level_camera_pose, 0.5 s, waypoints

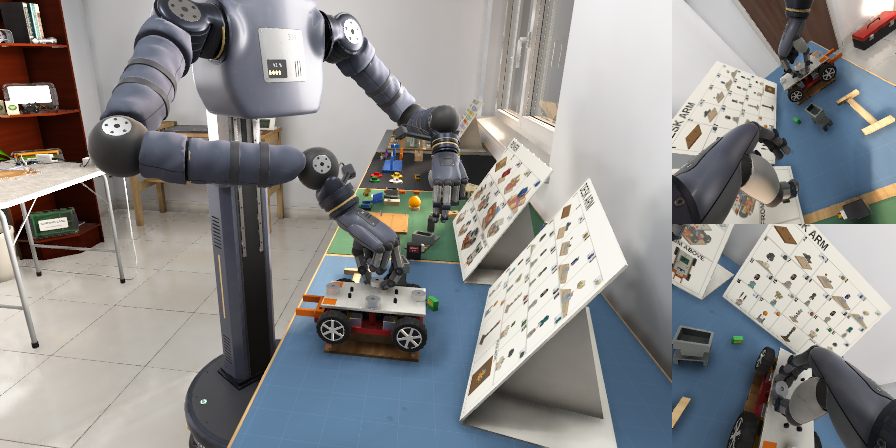R 71 363 739, 0 100 1, 93 1 -37, 16, tips 15 33 123, 24 64 125, 6 64 125, -10 43 56, -22 42 51. L 232 321 988, 0 100 0, 7 0 100, 37, tips 14 -20 125, 23 -73 125, 7 -73 125, -10 -40 66, -21 -39 59. Base. Camera 1216, 0 33 94, 100 0 0
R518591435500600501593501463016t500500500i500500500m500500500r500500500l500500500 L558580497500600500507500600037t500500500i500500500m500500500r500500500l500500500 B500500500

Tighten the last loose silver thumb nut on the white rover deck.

R518591435500600500517500401001t502518493i498491497m499490496l501499501
